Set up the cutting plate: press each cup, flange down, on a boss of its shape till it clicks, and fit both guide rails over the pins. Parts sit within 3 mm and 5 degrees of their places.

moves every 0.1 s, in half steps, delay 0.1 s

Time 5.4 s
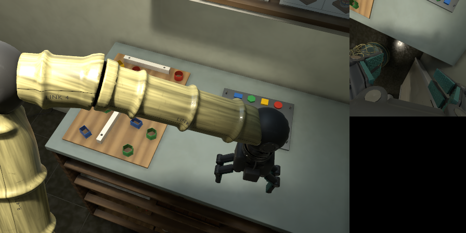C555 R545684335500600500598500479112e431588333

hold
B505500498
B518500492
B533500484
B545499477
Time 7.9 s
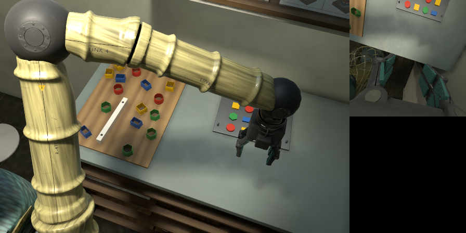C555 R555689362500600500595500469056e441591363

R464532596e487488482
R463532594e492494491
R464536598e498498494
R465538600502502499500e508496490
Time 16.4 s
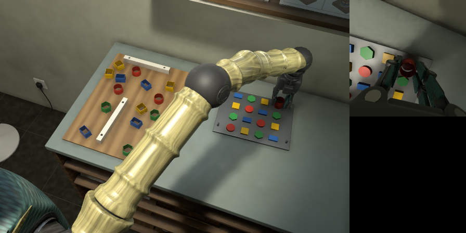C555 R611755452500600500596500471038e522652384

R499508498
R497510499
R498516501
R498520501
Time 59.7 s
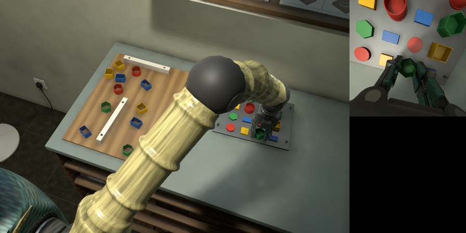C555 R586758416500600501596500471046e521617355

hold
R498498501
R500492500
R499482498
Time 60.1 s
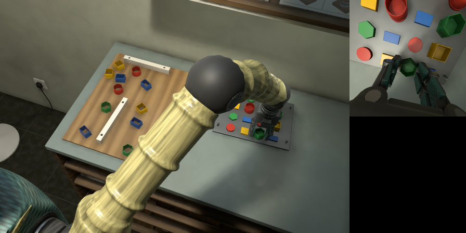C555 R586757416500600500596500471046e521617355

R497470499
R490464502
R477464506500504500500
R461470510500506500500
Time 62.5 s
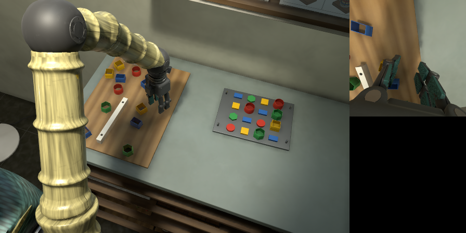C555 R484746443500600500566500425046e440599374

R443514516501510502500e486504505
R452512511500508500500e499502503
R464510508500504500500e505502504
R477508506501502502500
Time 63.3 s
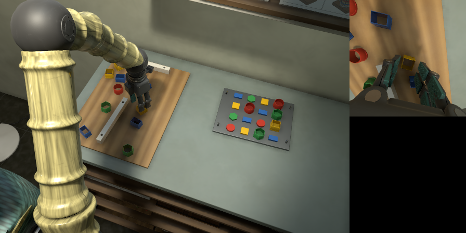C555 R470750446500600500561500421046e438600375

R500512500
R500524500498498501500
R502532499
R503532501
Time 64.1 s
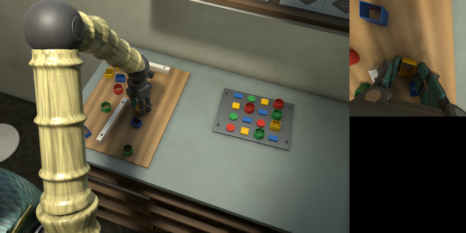C555 R470758446499600499561500421046e441604380

R500500500502500499487
R500500500
hold
hold
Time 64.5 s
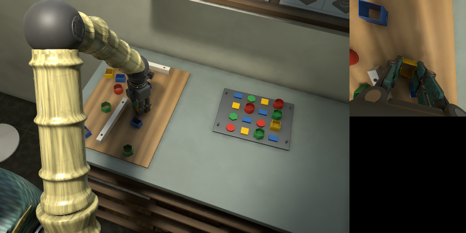C555 R470758446500600500561500421034e440604380

hold
R500492500
R500484500
R500474500
R502466499
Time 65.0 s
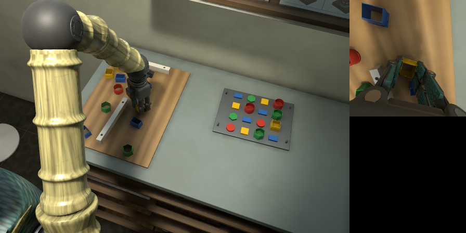C555 R470755446500600500561500421034e440602378

R514460500500498500500
R531460503500494500500
R554472504498492501500
R573482507498490501500
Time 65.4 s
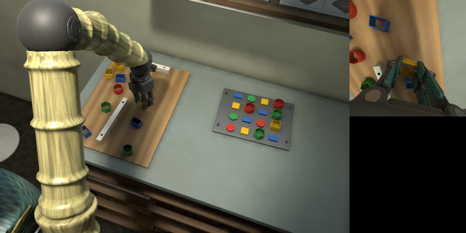C555 R477747447500600500564500423034e444599374

R593490508500488500500
R605492507502486499500
R611494508502484499500
R611494508499484498500
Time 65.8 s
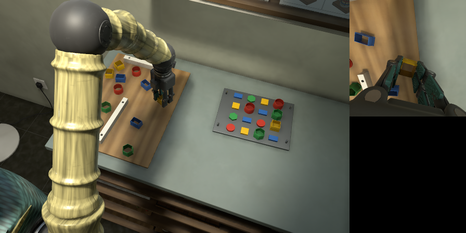C555 R499745449499600500572501431034e461600374

R611498508499486498500
R611498508502486499500
R611496508502484499500
R611496508500484500500
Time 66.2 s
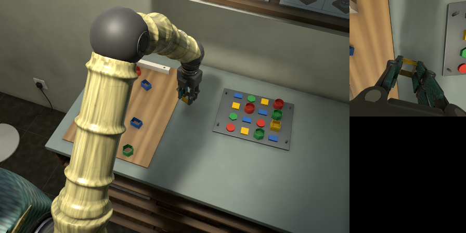C555 R523745450500600500580500439034e478605374

R609496510500484500500
R609498510501486497500
R611496508501486497500
R609498507502484499500
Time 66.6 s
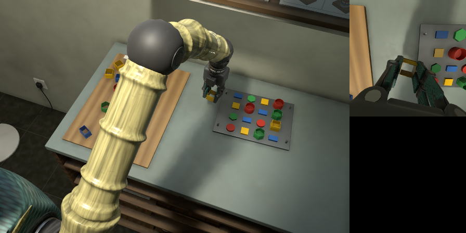C555 R547744452500600499586500449034e495612373

R611500508502484499500
R611502508502486499500
R610504511502486499500
R608506508501484497500
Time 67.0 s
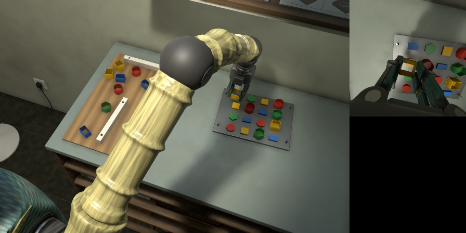C555 R571745454499600500591501459034e511623372

R598510508499486498500
R585512507502488499500
R568514506502490499500
R557512504502492499500
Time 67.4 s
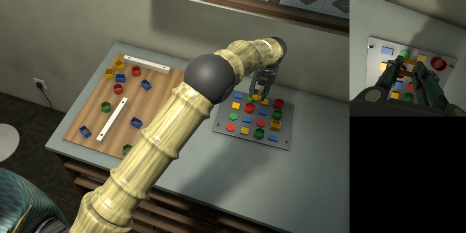C555 R591748455499600500595501468034e522635373

R542510505
R531510503501496497500
R516504501
hold
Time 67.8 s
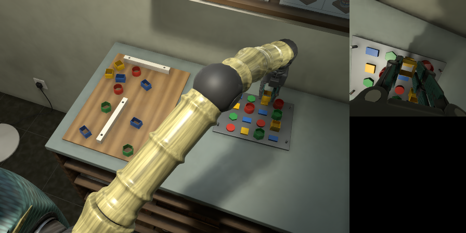C555 R598750456500600500596500471034e526641373

hold
hold
R497512499
R497524499500500500490
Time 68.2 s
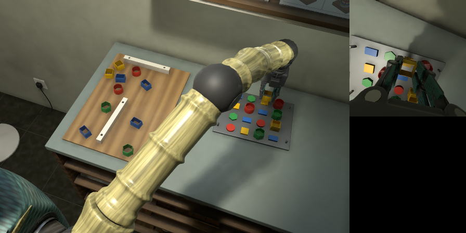C555 R598750456500600500596500471034e526641373

R497526499500500500490
R498522501500500500490
R498516501
R498512501
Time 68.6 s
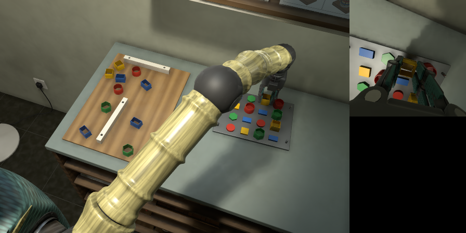C555 R598756456500600500596500471034e527644375

R497510499
R499510498
R497516499
R498520501
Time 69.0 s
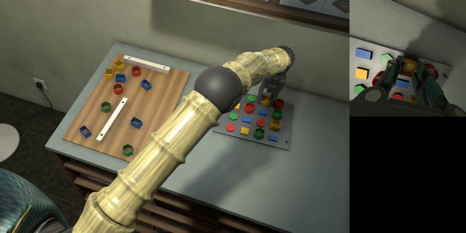C555 R598758456500600500596499471034e527645375

R498528501
R498536501
R498538501
R498534501
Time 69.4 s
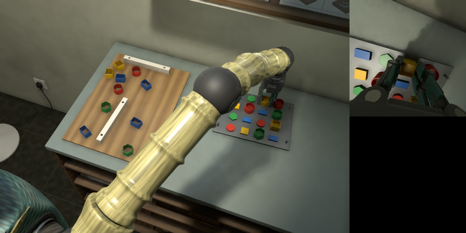C555 R598758456501600500596499471034e527646376

R497516499
R497498499
R497494499
hold
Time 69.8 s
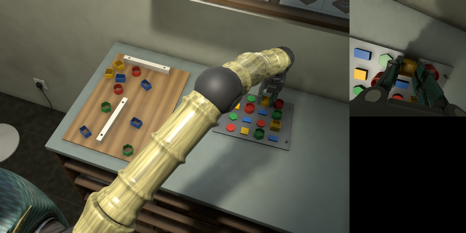C555 R598758456501600500596499471034e527645375

hold
R497494502501500502510
R497494502501500502507
hold
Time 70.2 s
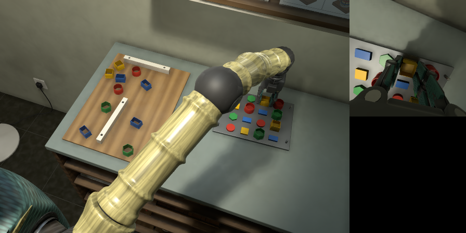C555 R598758456500600500596500471044e527645375

R499498498
R499496498
R499490498
R498480501
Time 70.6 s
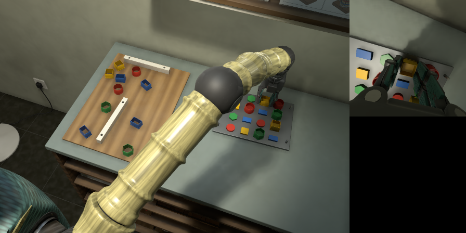C555 R598757456500600500596500471041e527644375

R498472501
R491466501
R476462504
R456466514500500500508
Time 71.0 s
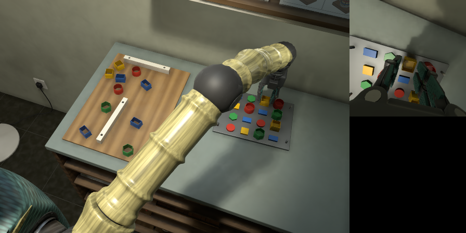C555 R596750456500600500596500471041e525640373

R436476520
R416484527
R401488530500498500500
R391490532
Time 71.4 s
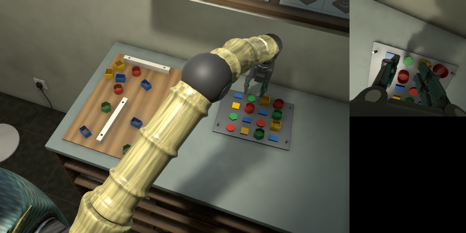C555 R579747462500600500596500472049e516632376

R388492532
R391494532
R391496532498498501500
R392498534
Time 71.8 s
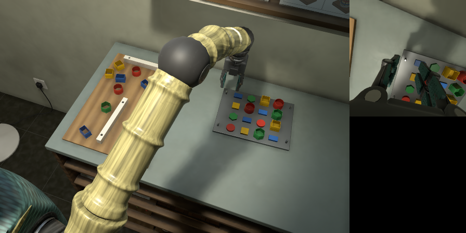C555 R555745469500600500596500472049e503624380

R390496535
R391496532
R391496532
R391498532
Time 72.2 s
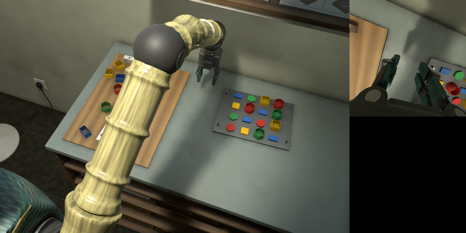C555 R532745476500600500596500472049e489620385

R391498532
R391496532
R391496532500498500500
R391498532
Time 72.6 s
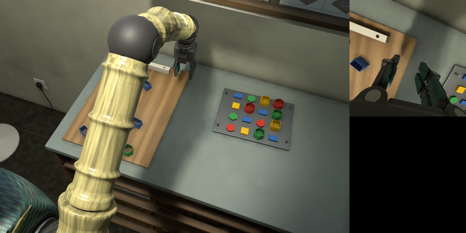C555 R508744483500600500596500473049e475618389

R392500534
R392504534
R392508531
R397510530
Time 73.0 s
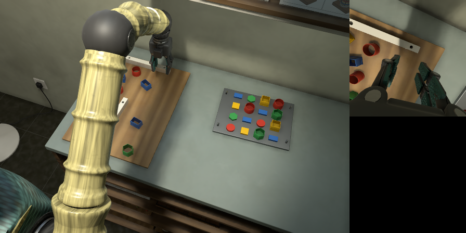C555 R484745490501600500596499473049e460619393

R409512527
R424514524
R438514519
R450514515
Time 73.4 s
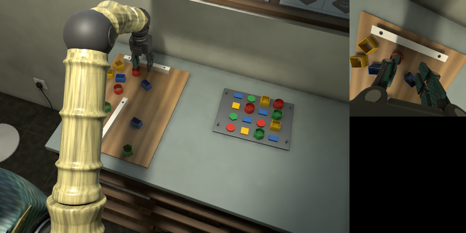C555 R467748496501600500596499473049e450623397

R462512512
R476506507500498500500
hold
R497500499
